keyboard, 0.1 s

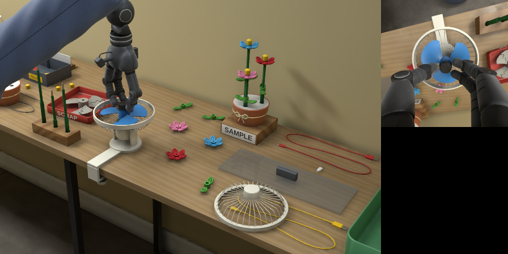R -181 754 1499, 0 100 0, -63 0 78, 32, tips 0 -28 177, 15 26 178, -15 26 178. Base. Camera 903, 1 49 87, 100 -1 0

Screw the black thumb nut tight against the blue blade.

> d1 w1 q10
